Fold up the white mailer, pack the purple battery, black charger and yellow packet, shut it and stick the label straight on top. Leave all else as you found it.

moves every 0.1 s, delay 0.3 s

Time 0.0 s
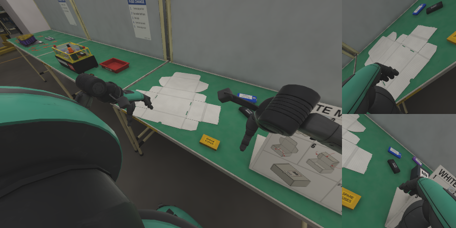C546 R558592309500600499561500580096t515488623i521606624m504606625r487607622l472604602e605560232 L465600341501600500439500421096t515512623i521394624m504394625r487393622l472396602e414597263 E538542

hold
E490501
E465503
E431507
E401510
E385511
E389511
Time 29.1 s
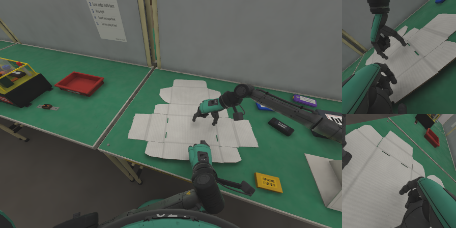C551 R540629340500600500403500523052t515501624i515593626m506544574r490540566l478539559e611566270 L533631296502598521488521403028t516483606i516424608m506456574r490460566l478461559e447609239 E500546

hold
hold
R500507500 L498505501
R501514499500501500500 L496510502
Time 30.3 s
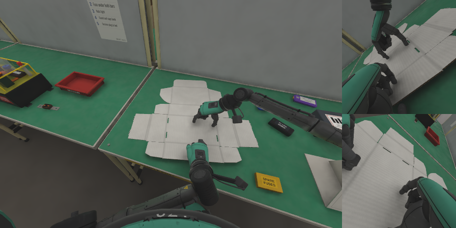C551 R541633341500600501403500524052t515502624i515594625m506544574r490540566l478539559e611568270 L532635300503598521488521403028t516483606i516424608m506456574r490460566l478461560e447609241 E500546

Rt499497500 L503475521
Rt499497501 L503477526t499500500e510495518
L503481530e510494520
L503485532t499499499e510494519
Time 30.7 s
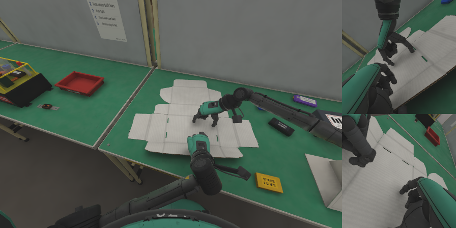C551 R541632340500600501403500524052t515502624i515594625m506544574r490540566l478539559e611568270 L532627305503598521488521403029t517484607i516424608m506456574r490460566l478461560e449608243 E500546

Ri500497501 L503492523t499498499
Rt499497499
Ri499497501 Lt499498499
Lt500498499
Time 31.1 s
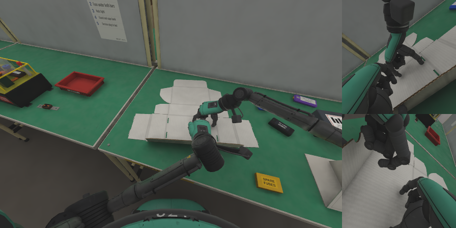C551 R541632340500600500403500524052t515501625i515593625m506544574r490540566l478539559e611568270 L533619315503598521488521403030t516484607i516424608m506456574r490460566l478461560e453606251 E500546

Rt498496499 L499501505
Ri499496501 L493502517t500498499
L486503530
R506518499 L478507535
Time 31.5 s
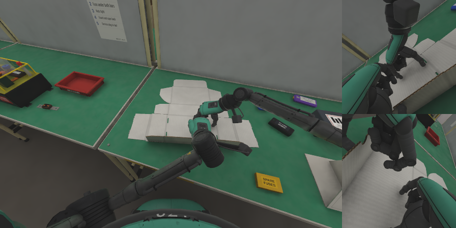C551 R541632340500600501403500524052t515501624i515593625m506544574r490540566l478539559e611568270 L533619316502598521488521403028t516483607i516424608m506456574r490460566l478461560e454606252 E500546

L473512534
Ri500496500 L474517531
Rt499495500 L478520528t498499500
Ri500496500 L486516520
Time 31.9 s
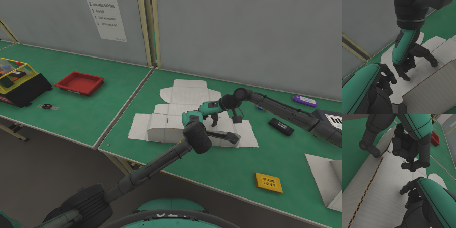C551 R541632340499600501403499524052t515502624i515593626m506544574r490540566l478539559e611568270 L526620326503598521488521403028t517483606i516424608m506456574r490460566l478461560e451605254 E500546

L492513513
L494513511500499501500t494499500
Ri501495501 L494510508t493498500
Rt500494499 L491501499t492498499e490501498
